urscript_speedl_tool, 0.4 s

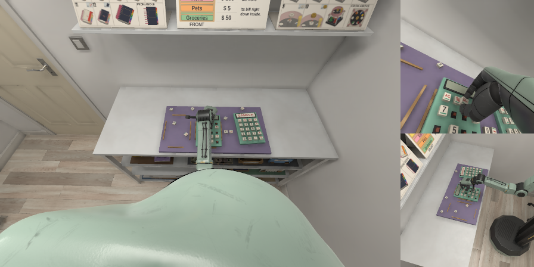R 46 820 607, 3 100 7, 30 -8 95, 7, tips 20 38 148, 21 74 150, 8 54 76, -13 51 67. Base. Camera 1754, 0 85 53, 100 0 0

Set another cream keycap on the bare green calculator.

speedl(in_tool([-0.052, 0.045, 0.036, -0.01, 0.05, -0.56]), a=5)
rq_move(255)
set_thumb([0.000, 0.000, 0.000])
set_index([0.000, 0.000, 0.000])
set_middle([0.000, 0.000, 0.000])
set_ring([0.000, 0.000, 0.000])
set_base([0.000, 0.000, 0.000])
